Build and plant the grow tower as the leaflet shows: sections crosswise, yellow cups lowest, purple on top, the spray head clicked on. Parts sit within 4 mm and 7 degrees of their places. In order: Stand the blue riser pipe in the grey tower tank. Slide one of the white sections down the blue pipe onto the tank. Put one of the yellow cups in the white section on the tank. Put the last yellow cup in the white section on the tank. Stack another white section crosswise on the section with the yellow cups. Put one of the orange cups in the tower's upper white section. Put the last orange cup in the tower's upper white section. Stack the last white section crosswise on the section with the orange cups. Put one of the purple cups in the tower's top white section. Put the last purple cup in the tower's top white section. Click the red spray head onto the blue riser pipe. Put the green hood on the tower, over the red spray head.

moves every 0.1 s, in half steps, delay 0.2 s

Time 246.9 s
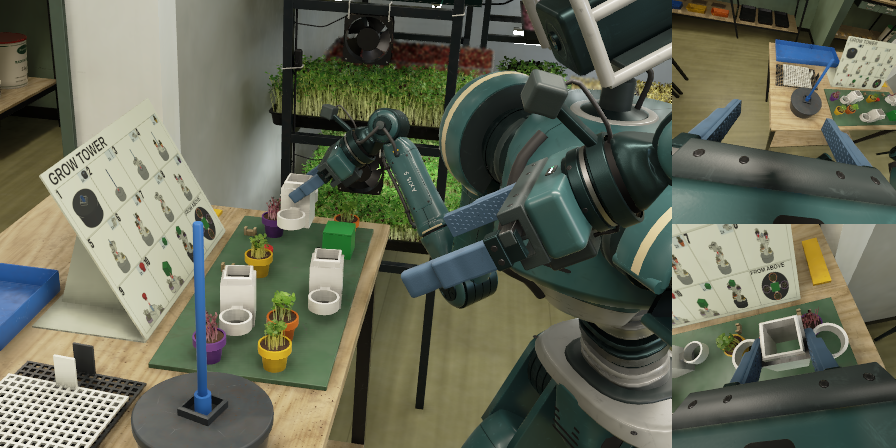C524 R484648619426566512517501599053e562667578 L521574405423556530537500593110e603603365

R442430438e476452584
R440430437e463442585
R440434437e453432584
R441436435e446420582
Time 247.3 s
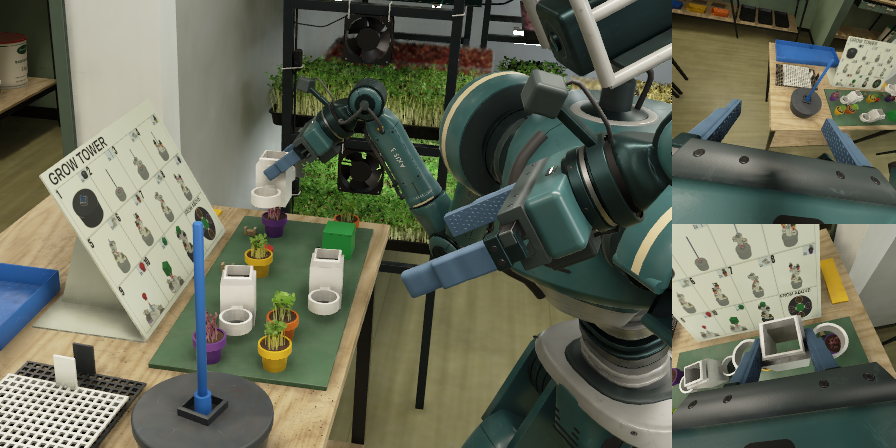C524 R472633607426566512516501599053e557657596 L521574405423556531537500593110e603603365

R442434431499498502500e433416569
R445434426
R452438423
R457440417
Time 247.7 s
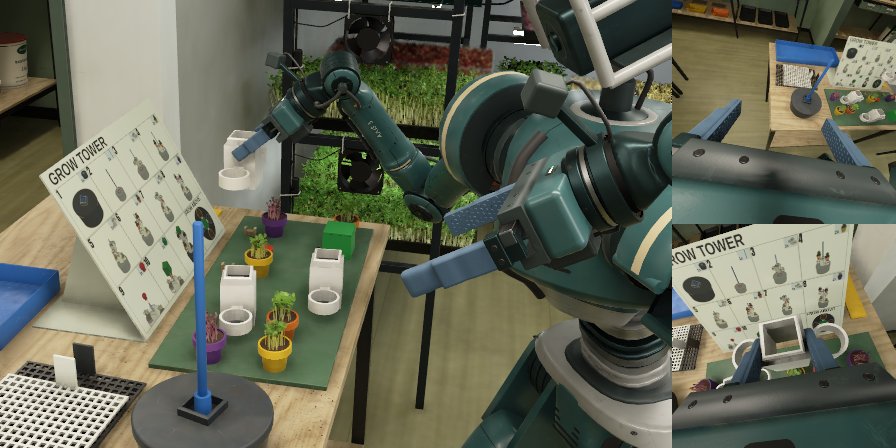C524 R460620592426566511515501599053e544640611 L521574405423556530537500593110e603603365

R467444413500498500500
R475450411
R486462428e466380524
R494476449e477420507
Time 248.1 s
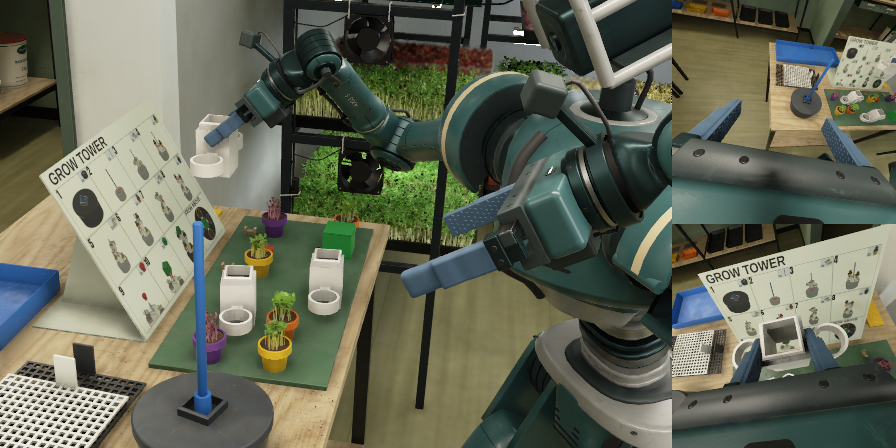C524 R453609574426567511515500599053e529616618 L521574405423556530537500593110e603603365

R498484458e474460493
R498484461e462490481
R499484457e446520466
R502480436e418534439
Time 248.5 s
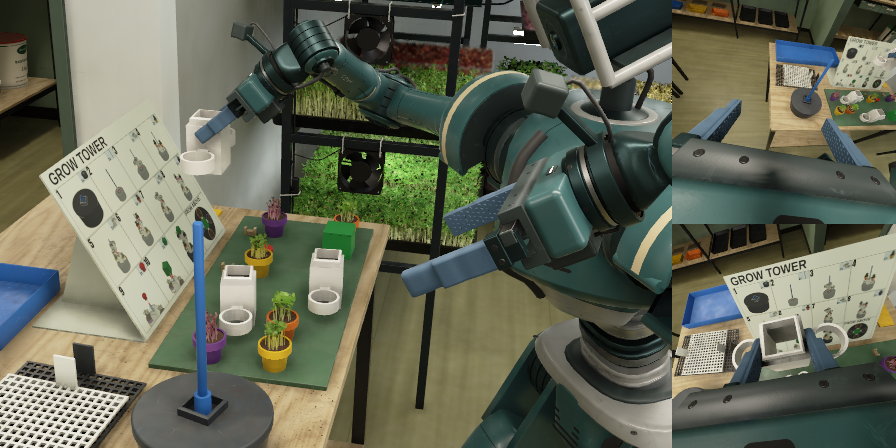C524 R452605565426566511515500599053e523605617 L521574405423556530537500593110e604603365

R511478410e404516424
R520476397e410484425
R524480402e435448445 Le496502500
R525484407e454422457 Le496504500
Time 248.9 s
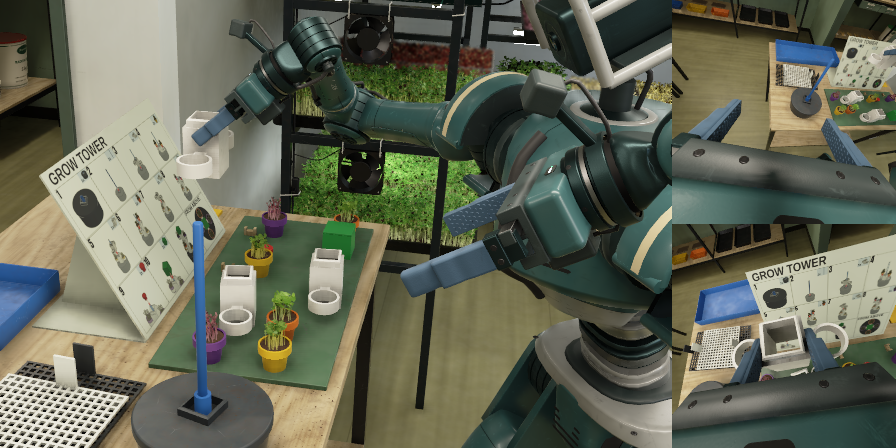C524 R454601549426567511515500599053e506607603 L521574405423556530537500593110e604603365

R526488410e461410457 Le497500501
R525488414e464418452
R522490424e471428449
R519490436e477442453
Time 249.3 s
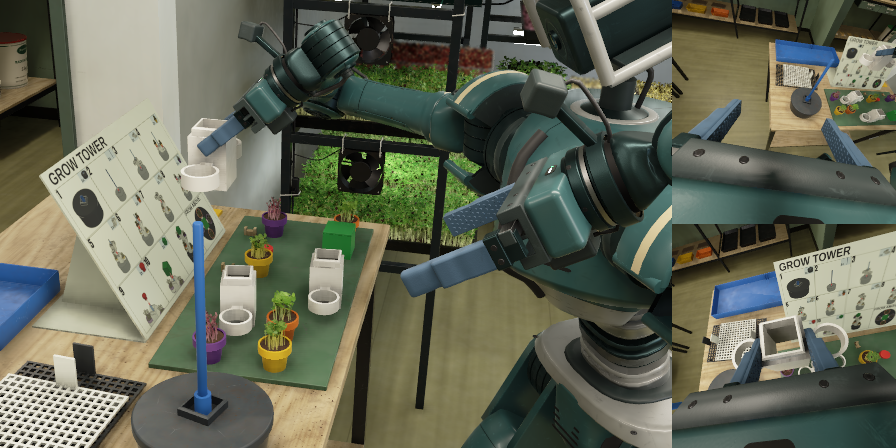C524 R460598530426566511515500599053e497591593 L521574405423556530537500593110e604603365

R512494454e484462464
R507496469e490478475
R504498486500498500500e496490491
hold
